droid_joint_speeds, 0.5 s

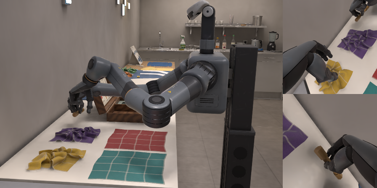R joints 48 24 -37 72 10 -76 28, 735 -184 929, 4 -35 -94, 100 7 2, 12, tips 16 29 123, 24 58 125, 6 56 124, -13 42 57. L joints 36 66 -27 124 61 -76 35, 569 197 1051, -1 -1 -100, -94 34 1, 49, tips 17 -14 124, 27 -80 125, 6 -80 124, -13 -40 66. Torso joints 663. Base. Camera 118 1498 1415, 15 -97 -21, -99 -15 1

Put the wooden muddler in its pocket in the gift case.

[0.05, -0.12, -0.04, 0.20, -0.07, -0.30, 0.10, 0.99, 0.000, 0.000, 0.000, 0.000, 0.000, 0.000, 0.000, 0.000, 0.000, 0.000, 0.000, 0.000, 0.00, 0.00, 0.00, 0.00, 0.00, 0.00, 0.00, 0.48, 0.000, 0.000, 0.000, 0.000, 0.000, 0.000, 0.000, 0.000, 0.000, 0.000, 0.000, 0.000, 0.000, 0.000, 0.000, 0.000]
